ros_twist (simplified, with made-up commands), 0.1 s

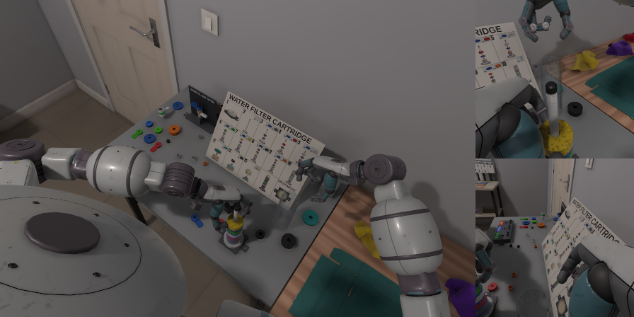R 613 -262 245, -32 32 -89, 71 70 0, 38, tips 22 18 143, 22 98 144, 9 54 93. L 468 -69 150, -30 -36 -88, -77 64 -1, 28, tips 24 -25 134, 25 -91 136, 9 -55 79. Base. Camera 69 -169 1063, 57 15 -81, 31 -95 4

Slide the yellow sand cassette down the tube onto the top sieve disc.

right_twist: {linear: {x: 0.000, y: 0.000, z: 0.000}, angular: {x: 0.00, y: 0.00, z: 0.00}}
right_gripper: {position: 0.037}
right_thumb: {thumb_x: 0.000, thumb_y: 0.000, thumb_z: 0.000}
right_index: {index_x: 0.000, index_y: 0.000, index_z: 0.000}
right_middle: {middle_x: 0.000, middle_y: 0.000, middle_z: 0.000}
left_twist: {linear: {x: 0.004, y: 0.008, z: -0.007}, angular: {x: 0.00, y: 0.00, z: 0.00}}
left_gripper: {position: 0.013}
left_thumb: {thumb_x: 0.000, thumb_y: 0.000, thumb_z: 0.000}
left_index: {index_x: 0.000, index_y: 0.000, index_z: 0.000}
left_middle: {middle_x: 0.000, middle_y: 0.000, middle_z: 0.000}
cmd_vel: {linear: {x: 0.000, y: 0.000}, angular: {z: 0.00}}
